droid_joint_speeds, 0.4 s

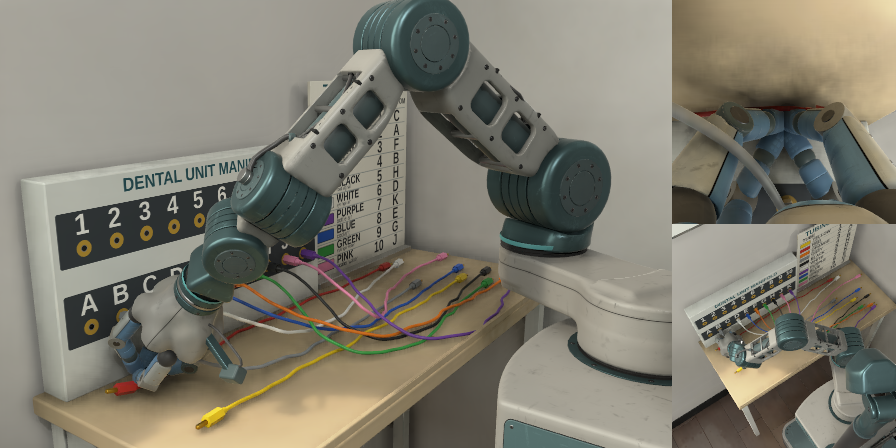R joints 29 -92 44 101 37 10 3, 597 250 841, 67 0 -74, 53 71 47, 0, tips 0 -9 157, 9 0 157, 0 9 154, -9 0 155. Torso joints 562. Camera -71 745 1212, 58 -79 -23, -81 -59 -1

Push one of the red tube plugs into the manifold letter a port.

[0.02, -0.23, -0.09, 0.21, 0.08, 0.02, 0.21, 1.00, 0.000, 0.000, 0.000, 0.000, 0.000, 0.000, 0.000, 0.000, 0.000, 0.000, 0.000, 0.000, 0.000]
